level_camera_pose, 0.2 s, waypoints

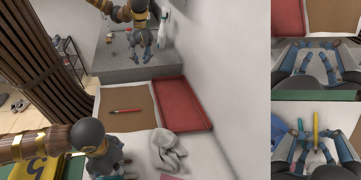R -130 576 128, 0 100 0, 63 0 78, 43, tips 0 -32 179, 31 0 179, 0 31 179, -31 0 179. L 10 409 614, 0 100 0, -65 0 -76, 39, tips 0 30 179, 29 0 179, 0 -29 178, -30 0 179. Base. Camera 1419, -4 74 68, 100 5 0
R467644282500600500563500578043t500500500i500500500m500500500r500500500 L502602404500600500435500424039t500500500i500500500m500500500r500500500 B500500500

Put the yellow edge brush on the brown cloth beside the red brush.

R468645282500600500563500578043t500501500m500500501r500500501 Lt500500499
